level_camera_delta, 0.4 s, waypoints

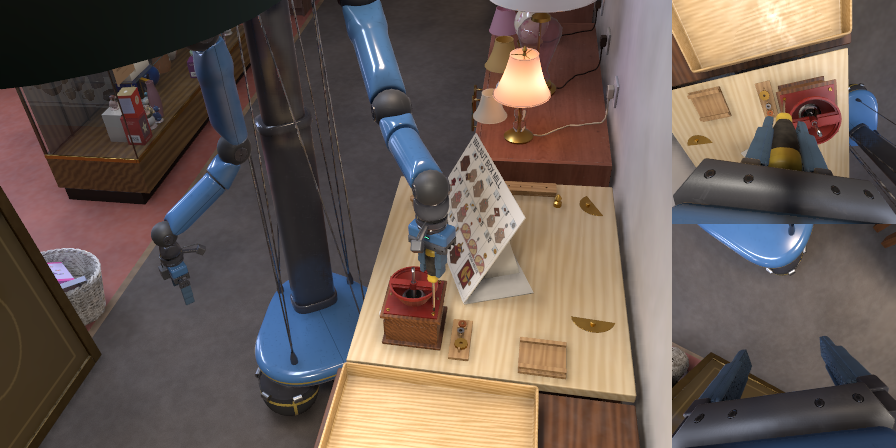R -617 1385 1510, 0 100 0, 53 0 -85, 94. L 114 1049 1157, 0 100 0, -80 0 60, 30. Base. Camera 2111, -6 61 79, 99 10 0

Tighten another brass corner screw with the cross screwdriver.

R500500500 L499502500500500500470 B500500500
